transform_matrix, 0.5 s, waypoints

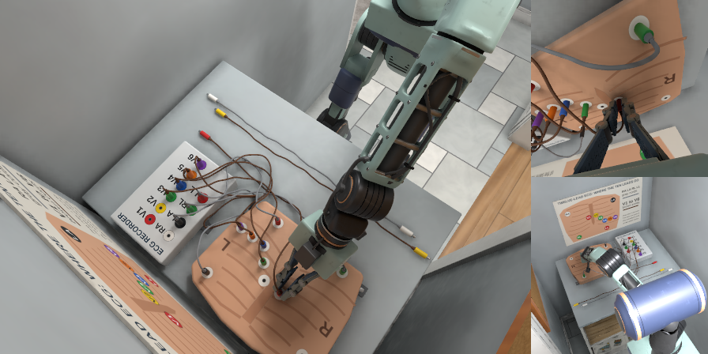R 737 120 69, 57 -10 -81, 20 98 1, 10. Base. Camera 800 171 828, -28 -28 -92, -61 79 -5
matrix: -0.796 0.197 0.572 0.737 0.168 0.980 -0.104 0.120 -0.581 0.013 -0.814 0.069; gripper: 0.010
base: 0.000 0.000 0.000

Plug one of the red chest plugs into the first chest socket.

matrix: -0.801 0.197 0.565 0.736 0.169 0.980 -0.102 0.120 -0.574 0.014 -0.819 0.071; gripper: 0.025
